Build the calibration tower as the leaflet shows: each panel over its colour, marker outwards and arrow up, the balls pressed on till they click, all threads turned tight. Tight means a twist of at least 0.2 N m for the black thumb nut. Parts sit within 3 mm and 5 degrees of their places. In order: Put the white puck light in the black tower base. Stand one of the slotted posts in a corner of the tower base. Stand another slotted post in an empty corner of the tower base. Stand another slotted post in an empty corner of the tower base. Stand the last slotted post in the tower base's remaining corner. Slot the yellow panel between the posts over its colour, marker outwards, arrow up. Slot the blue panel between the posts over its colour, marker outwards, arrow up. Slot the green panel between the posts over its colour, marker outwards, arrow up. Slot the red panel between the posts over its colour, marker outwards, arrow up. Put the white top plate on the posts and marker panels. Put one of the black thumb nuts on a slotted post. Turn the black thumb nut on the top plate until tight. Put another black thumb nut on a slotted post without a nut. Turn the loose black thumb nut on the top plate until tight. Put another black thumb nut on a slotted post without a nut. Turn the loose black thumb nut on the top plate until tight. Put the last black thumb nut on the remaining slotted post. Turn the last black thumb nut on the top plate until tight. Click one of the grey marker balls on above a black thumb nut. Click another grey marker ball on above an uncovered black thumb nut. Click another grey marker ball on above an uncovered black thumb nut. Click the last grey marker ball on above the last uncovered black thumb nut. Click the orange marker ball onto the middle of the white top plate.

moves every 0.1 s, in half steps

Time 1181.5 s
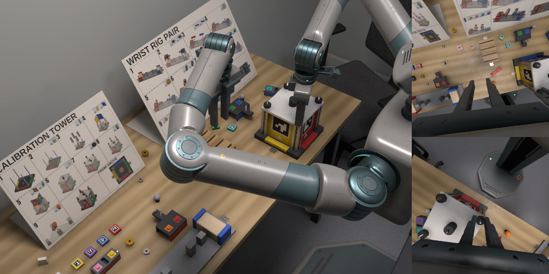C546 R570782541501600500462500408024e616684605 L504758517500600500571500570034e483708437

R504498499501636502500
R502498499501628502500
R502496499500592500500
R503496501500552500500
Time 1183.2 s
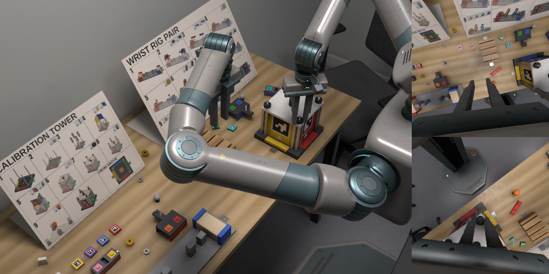C546 R570782540500600499401500490025e618671596 L504758517500600500571500570034e483708437

hold
hold
hold
R502500499
hold
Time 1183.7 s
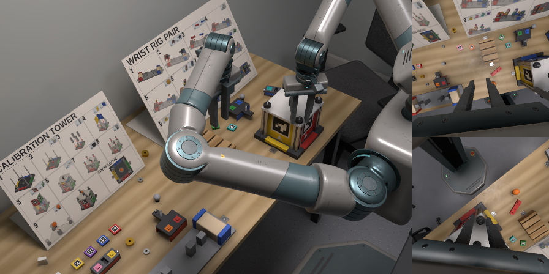C546 R570782541500600500400499492035e618670595 L504758517500600500571500570034e483708437

hold
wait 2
R503472501
R503444507
R507416527500502500500
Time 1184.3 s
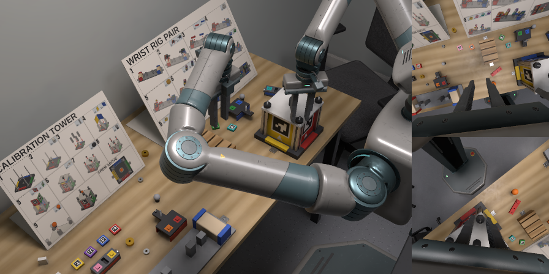C546 R570778541500600500400499492035e621669596 L504758517500600500571500570034e483708437

R511404554500504500500
R515410585500506500500e596498539
R517428607499508498503e596510546
R519454622499508498500
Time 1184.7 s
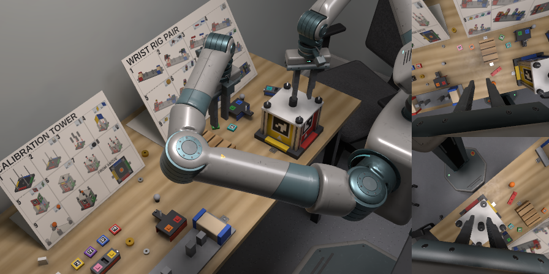C546 R571764553499600499400499495038e636668602 L504758517500600500571500570034e483708436

R520476630500508500500
R521504632502510499500
R520528630502510499500
R518550624502510499500e545558547
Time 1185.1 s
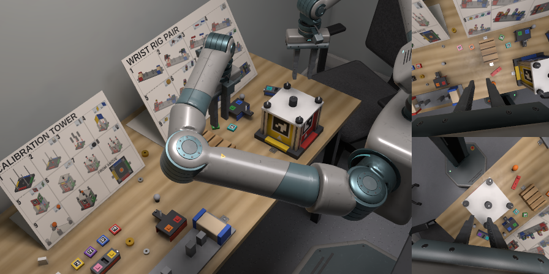C546 R574762575500600499400500500038e650676611 L504758517500600500571500570034e483708436

R517566618502508499500e538564545
R517584607502508499500e528584553
R515596597503508501500e521590552
R511608582503508501500e512590547
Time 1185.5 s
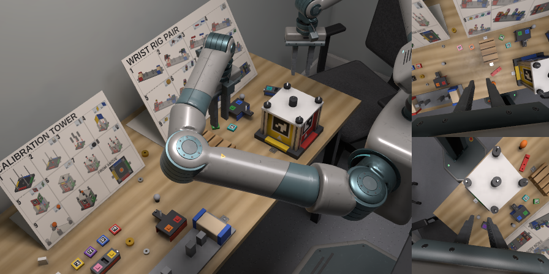C546 R577775594500600498400500505038e656689620 L504758517500600500571500570034e483707436

R509616565503508501500e505596543
R507614545502508499500e495588536
R506606526502508499500
R503586512
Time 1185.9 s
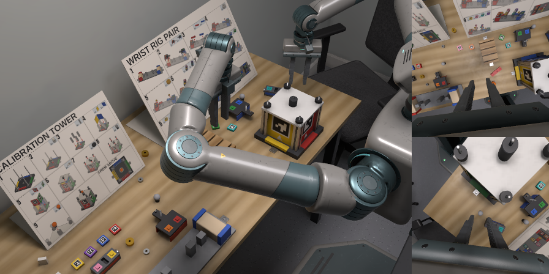C546 R578794603500600499400500510038e657703626 L504758517500600500571500570034e483707436

R501564504503502501500
R502542499
R501528497
R501516497
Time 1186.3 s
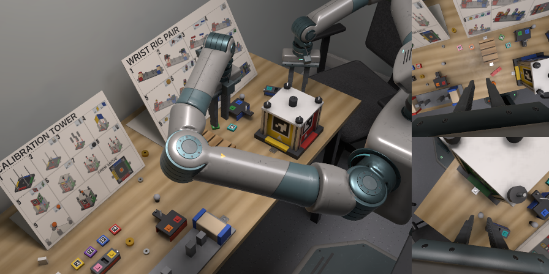C546 R578803604500600500401500510038e655708628 L504758517500600500571500570034e483707436

Re498518505
R502504499
Re500524506
hold
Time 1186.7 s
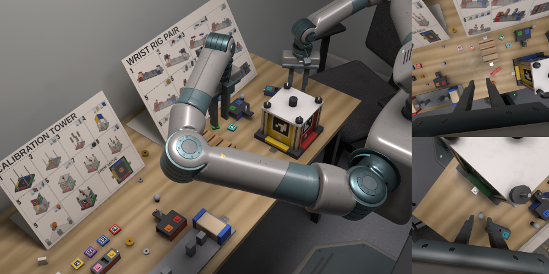C546 R578805604500600500401500510038e655710628 L504758517500600500571500570034e483707436

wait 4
R499498498
hold
R499498496
hold
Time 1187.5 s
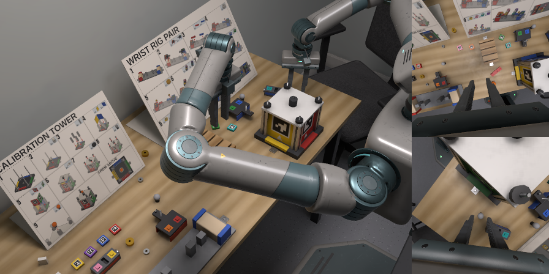C546 R578805604500600500401500510038e655712629 L504758517500600500571500570034e483707436

hold
hold
R501516497
R501532497
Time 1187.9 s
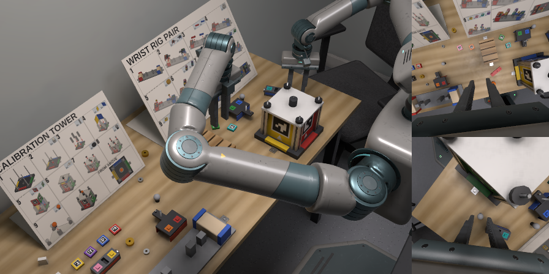C546 R578806604500600500401500510038e655712629 L504758517500600500571500570034e483707437

R503546497
R501548497
R501540497
R501530497
